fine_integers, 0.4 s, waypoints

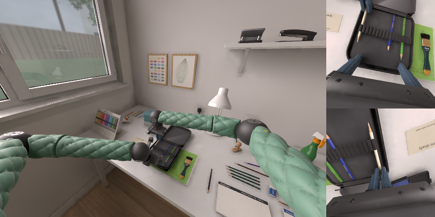R 817 141 59, 10 -4 -99, 39 92 0, 7. L 639 132 51, 52 -22 -83, -38 -92 0, 104. Base. Camera 153 16 639, 89 13 -43, 14 -99 0
81662,14050,5880,6021,29791,-247,697,63882,13202,5096,28417,-5659,8743,10354,0,0,0

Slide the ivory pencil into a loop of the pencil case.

80725,14476,5794,5963,29893,-261,0,63948,13198,4099,28460,-5679,8596,10356,26,5,0
